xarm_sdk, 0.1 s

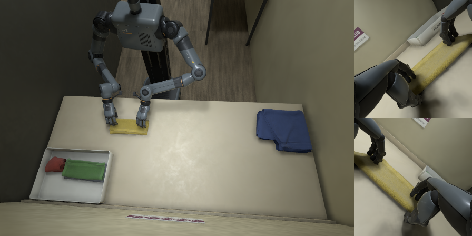R 571 -115 24, 22 7 -97, 94 25 23, 46, tips 17 16 123, 26 78 125, 6 79 125, -15 79 121. L 553 72 24, 22 -2 -97, -97 7 -22, 46, tips 17 -16 123, 26 -78 125, 6 -78 125, -15 -78 121. Base. Camera 964 430 1196, -37 -10 -92, -18 98 -4
right.set_servo_cartesian([571.0, -115.0, 23.6, 166.7, -0.6, 104.8])
right.set_gripper_position(406)
right.move_thumb(17.0, 16.0, 123.4)
right.move_index(26.4, 78.1, 125.1)
right.move_middle(5.6, 78.5, 124.7)
right.move_ring(-15.4, 78.5, 121.1)
left.set_servo_cartesian([552.5, 71.8, 23.6, -167.1, 0.0, -94.0])
left.set_gripper_position(404)
left.move_thumb(16.7, -15.8, 123.5)
left.move_index(26.3, -77.8, 124.8)
left.move_middle(5.6, -78.0, 125.0)
left.move_ring(-15.4, -78.2, 121.1)
base.move(0.0, 0.0, 0.0)

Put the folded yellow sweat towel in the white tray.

right.set_servo_cartesian([572.0, -114.9, 22.8, 166.7, -0.6, 104.8])
right.set_gripper_position(369)
right.move_thumb(17.0, 18.0, 123.4)
right.move_index(26.4, 76.5, 125.0)
right.move_middle(5.6, 76.9, 124.7)
right.move_ring(-14.9, 74.0, 121.1)
left.set_servo_cartesian([552.7, 71.9, 22.0, -167.1, 0.1, -94.0])
left.set_gripper_position(366)
left.move_thumb(16.7, -17.8, 123.5)
left.move_index(26.4, -76.1, 124.8)
left.move_middle(5.6, -76.4, 125.0)
left.move_ring(-14.9, -73.2, 121.1)
base.move(0.2, 0.0, 0.0)
